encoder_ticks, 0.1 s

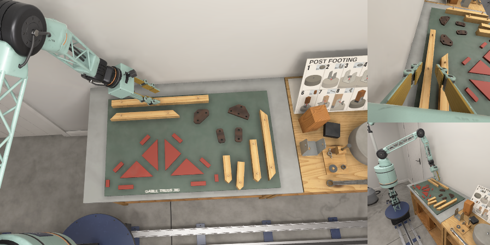R joints 20 65 103 88 -34 -21, 731 -454 99, -1 -59 -81, -100 1 0, 47. Torso joints 340. Base. Camera 131 -610 1408, 33 2 -94, -6 -100 -4
2274,2787,3221,3049,1662,1809,47,340,0,0,2048

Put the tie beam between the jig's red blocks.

2278,2799,3213,3040,1663,1816,47,340,0,0,2048
